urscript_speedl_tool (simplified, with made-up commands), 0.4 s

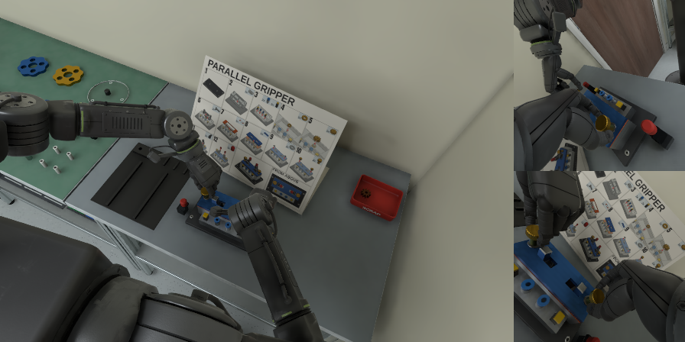R 38 778 377, 0 100 -2, 30 2 95, 14, tips 12 21 105, 12 59 106, 6 36 55, -8 34 50, -18 34 45. L -91 779 438, 0 100 1, -74 0 67, 14, tips 15 -22 104, 13 -60 106, 5 -37 56, -8 -33 50, -18 -33 45. Base. Camera 876, 5 84 54, 100 -6 0

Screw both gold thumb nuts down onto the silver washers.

right: speedl(in_tool([0.000, -0.001, -0.001, 0.05, -0.06, -1.42]), a=5)
right: rq_move(198)
right: set_thumb([0.000, -0.004, 0.000])
right: set_index([0.000, 0.005, 0.000])
right: set_middle([0.000, 0.000, 0.011])
right: set_ring([0.000, 0.000, 0.005])
right: set_little([0.000, 0.000, 0.002])
left: speedl(in_tool([0.004, 0.001, -0.001, 0.02, -0.03, -1.42]), a=5)
left: rq_move(204)
left: set_thumb([0.000, 0.004, 0.000])
left: set_index([0.000, -0.002, -0.001])
left: set_middle([0.000, 0.000, 0.000])
left: set_ring([0.000, 0.000, 0.000])
left: set_little([0.000, 0.000, 0.000])
set_base([0.000, 0.000, 0.000])
